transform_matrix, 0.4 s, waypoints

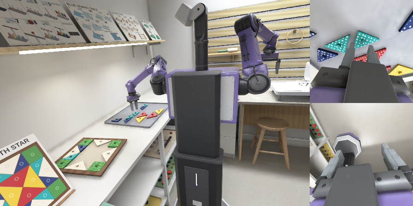R 475 -346 323, 0 0 -100, 0 -100 0, 94. L 359 630 62, 0 0 -100, 83 -56 0, 32. Base. Camera -834 -142 564, 86 41 -32, 40 -91 -11
right matrix: 1.000 0.000 0.000 0.475 0.000 -1.000 0.000 -0.346 0.000 0.000 -1.000 0.323; gripper: 0.094
left matrix: 0.562 0.827 -0.004 0.359 0.827 -0.562 -0.001 0.630 -0.003 -0.002 -1.000 0.062; gripper: 0.032
base: 0.000 0.000 0.000

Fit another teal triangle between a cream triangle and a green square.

right matrix: 1.000 0.001 0.001 0.474 0.001 -1.000 0.000 -0.346 0.001 0.000 -1.000 0.323
left matrix: 0.562 0.827 0.001 0.364 0.827 -0.562 0.000 0.630 0.000 0.001 -1.000 0.029
